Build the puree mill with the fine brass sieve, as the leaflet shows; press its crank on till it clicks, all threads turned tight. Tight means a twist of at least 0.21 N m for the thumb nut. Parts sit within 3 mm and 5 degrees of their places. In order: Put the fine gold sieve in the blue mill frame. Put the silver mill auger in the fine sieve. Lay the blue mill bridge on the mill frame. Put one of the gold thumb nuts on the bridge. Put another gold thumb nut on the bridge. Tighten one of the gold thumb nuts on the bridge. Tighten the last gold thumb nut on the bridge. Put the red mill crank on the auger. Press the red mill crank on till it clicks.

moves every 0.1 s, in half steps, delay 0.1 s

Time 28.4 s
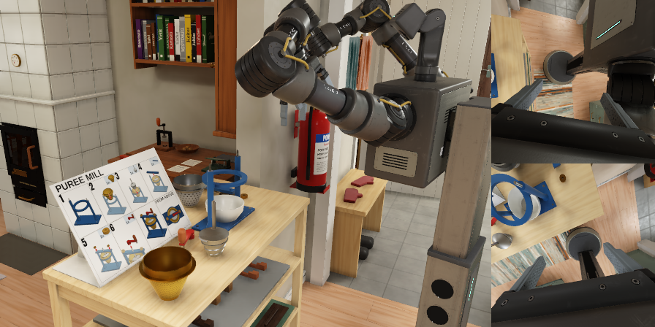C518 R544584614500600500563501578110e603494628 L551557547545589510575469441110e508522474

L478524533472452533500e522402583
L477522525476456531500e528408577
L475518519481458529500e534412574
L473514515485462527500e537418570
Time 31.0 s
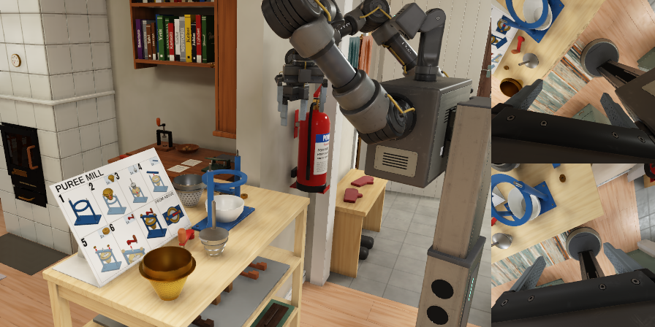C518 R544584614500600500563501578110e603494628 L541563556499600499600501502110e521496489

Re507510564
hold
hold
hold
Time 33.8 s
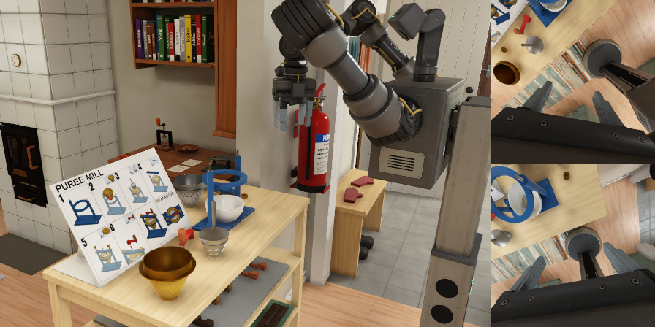C518 R545590616500600499562501579110e597496642 L530574538500600499598501520063e524505469

R538530574502514500500 L409576437500486500500
R529524556502512500500 L409576437500486502500
R515514531 L409574441500484502500
L409574441502484502500
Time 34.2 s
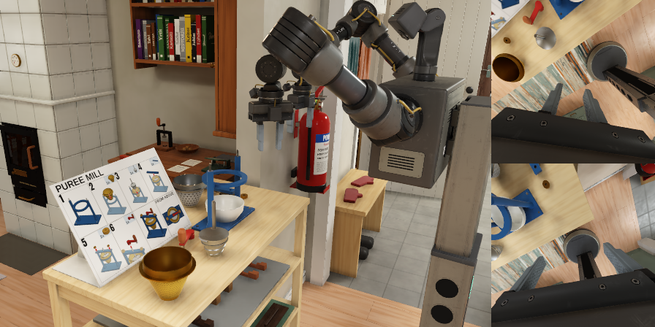C518 R552595630499600500569501573110e601497653 L514588527500600499596500529040e519518461

L409576439502484502500
L409576439500486502500e484532497
L409576441500484502500e486524503
L411574444500486502500
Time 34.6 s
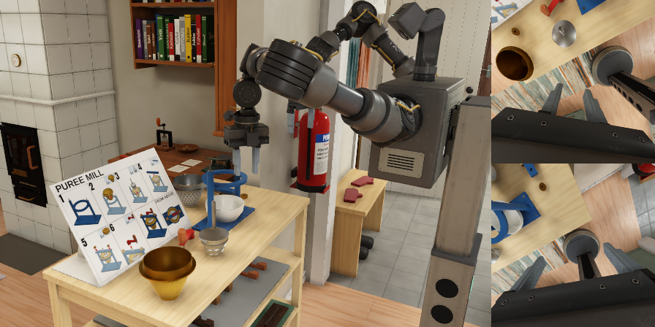C518 R552595630500600500569500572110e601497653 L498602516500600499592500538040e517529456

L411574444500484502500
L409576443500486502500
L409576443502484500500
L409578441502484500500
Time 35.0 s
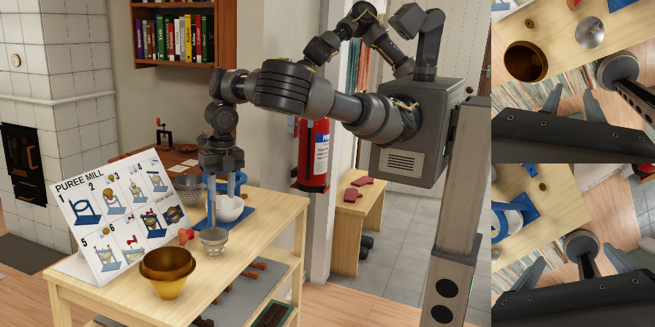C518 R552595631500600500569500572110e601497653 L482615505500600499588500547040e514538455

L415574446502486502500
L422572452500488502500e477528523
L445562469500492502500e481524519
L467554482500494500500e485520515
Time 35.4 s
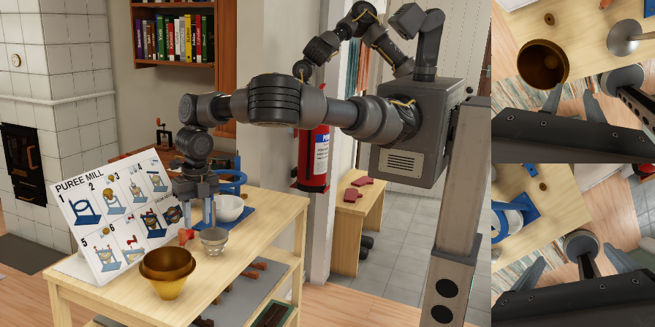C518 R552595630500600500569500572110e601497653 L468629495501600500584500555040e511545457

L484534495e492508510
L492520498e496502506
hold
hold
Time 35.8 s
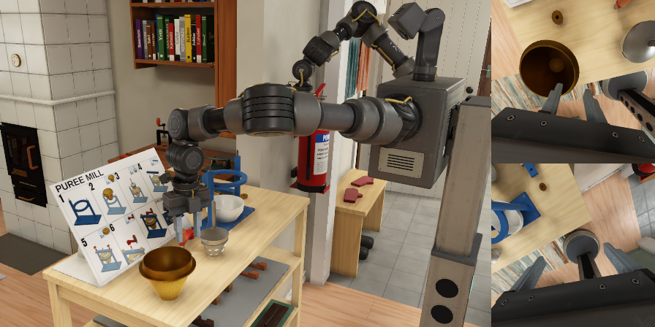C518 R552595630500600500569500572110e601497653 L465634494500600500583500556040e510547458

hold
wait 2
R496502498 L498506500
R494502498 L498506502
hold
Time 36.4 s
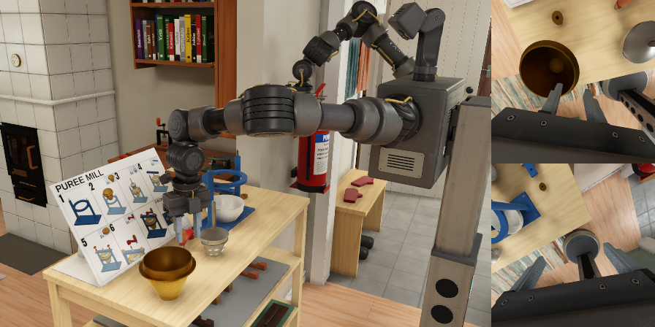C518 R552595630500600500569500572110e601497653 L465634494500600500583500556040e510547458

hold
hold
hold
L498524502502500500484
L498544504
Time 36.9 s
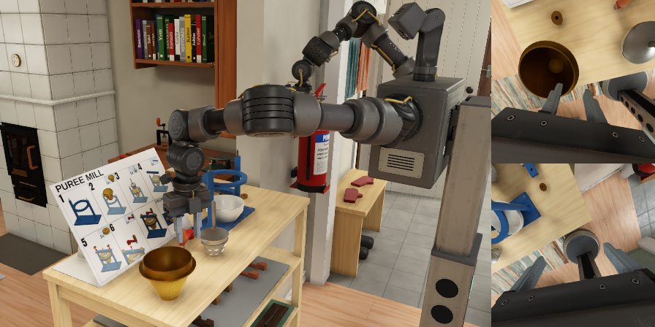C518 R552595630500600500569500572110e601497653 L465635495500600500583500556040e509547458

L498558502e492524508
L496556502e492524508
L496550500500500500500e494522506
L496542500e494516508
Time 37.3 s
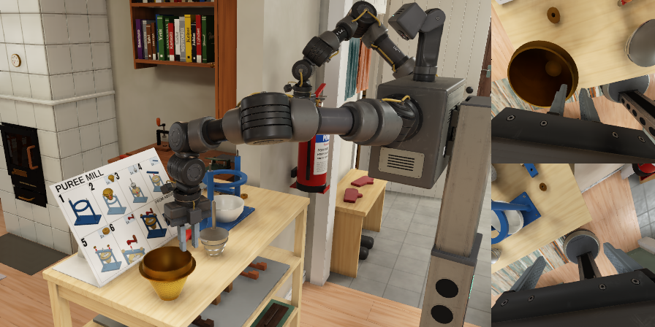C518 R552595630500600500569500572110e601497653 L465644495500600500583500556024e508554459

L498528500e496510506
hold
hold
L496504498500500500476
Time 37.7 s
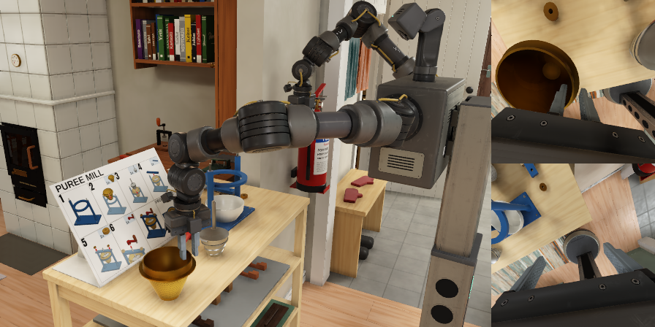C518 R552595630500600500569500572110e601497653 L465648496500600500583500556024e508556459

hold
hold
hold
hold
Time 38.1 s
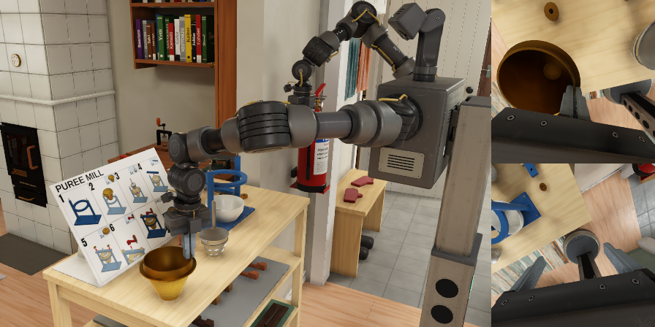C518 R552595630500600500569500572110e601497653 L465648495500600500583500556003e508556459

hold
L500478504
L503450514
L508424540
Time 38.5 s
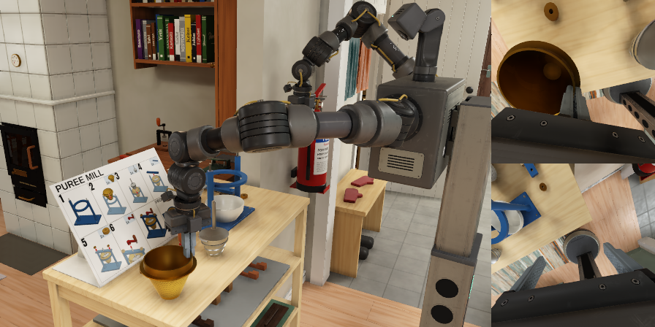C518 R552595630500600500569500572110e601497653 L465644496500600500583500556003e508554459

L517416565
L522414583e484444543
L522416589e483428555
L522420589e485422561
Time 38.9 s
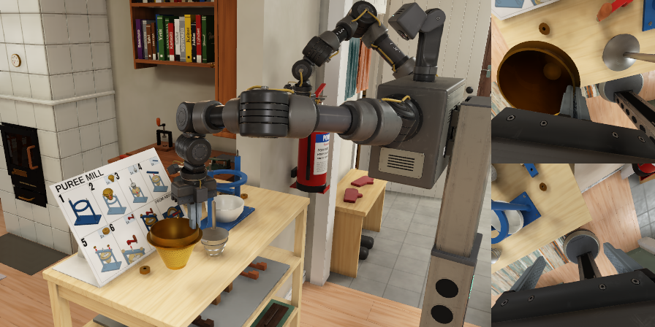C518 R552595630500600500569500572110e601497653 L469630508500600500583500556003e507549461

L522422589e489412570
L524420589e490416576
L524420589e496408584
L524422589e500414588
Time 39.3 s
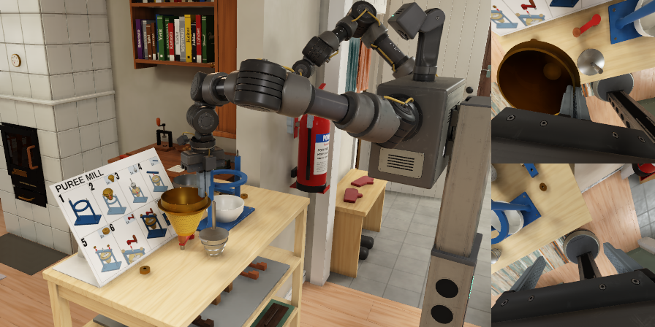C518 R552595630500600500569500572110e601497653 L474612527500600500583500556003e505533474

L524424591e505410594
L525430595e511414601
L525434597e513422605
L527440599e513436609
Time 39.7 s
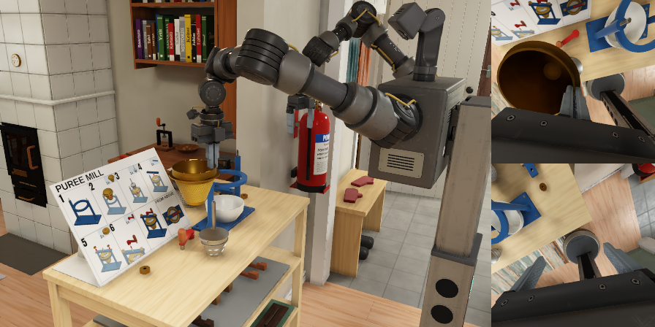C518 R552595630500600500569500572110e601497653 L478600543500600500583500556003e506522485

L527444605e518438615
L527450607e526436621
L529452610e530442626
L531460610e530456628
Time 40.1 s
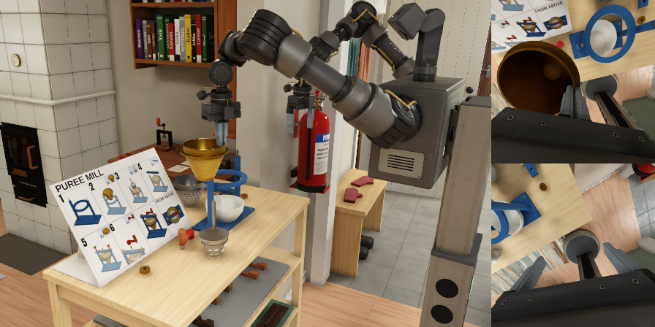C518 R552595630500600500569500572110e601497653 L485588566500600500583500556003e510510506

L530470614e532470632
L530484614e533484636
L530496616e535494638
L531518612e531508636
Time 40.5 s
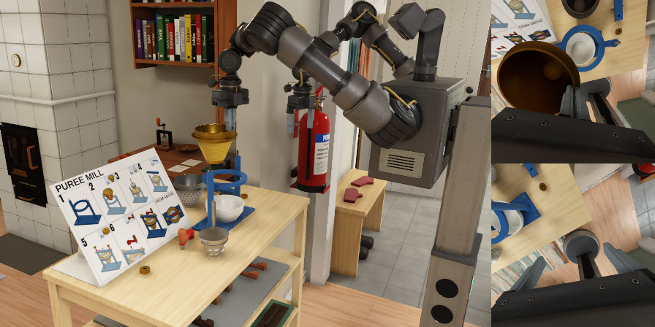C518 R552595630500600500569500572110e601497653 L491584588500600500583500556003e513507526

L527542603e526524629
L522566585e518538613
L517578565e513544595
L508572536
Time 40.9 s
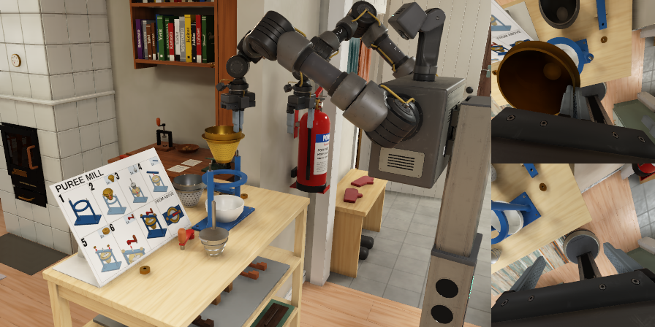C518 R552595631500600500569500572110e601497653 L496594605500600500583500556003e514514542

L503554516
L500532502
L500516498
L500506496
